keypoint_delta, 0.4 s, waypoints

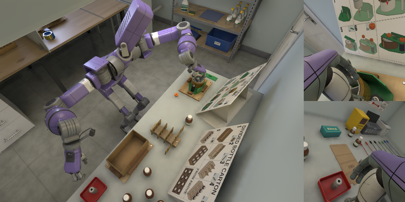R -330 758 185, 0 100 0, -3 0 -100, 40, tips 15 20 125, 23 74 125, 6 74 125, -10 40 66. L 288 827 780, 0 100 -1, -98 0 -17, 32, tips 15 -23 124, 24 -70 125, 6 -70 125, -10 -40 64. Base. Camera 935, -3 81 59, 100 3 0

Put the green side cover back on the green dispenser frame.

R500501500500499495501499504t500500500i500500500m500499500r500500500 L588500580506499478496499525t500500500i500499500m500499501r500500502
